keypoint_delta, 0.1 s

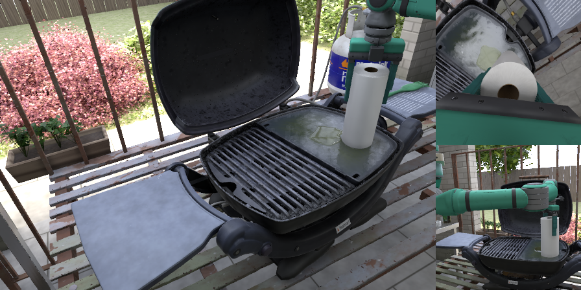R 402 416 826, 0 100 0, 94 0 -34, 89. Camera 791, -4 55 83, 100 8 0

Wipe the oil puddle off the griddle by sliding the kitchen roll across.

R484501523508500498492501504
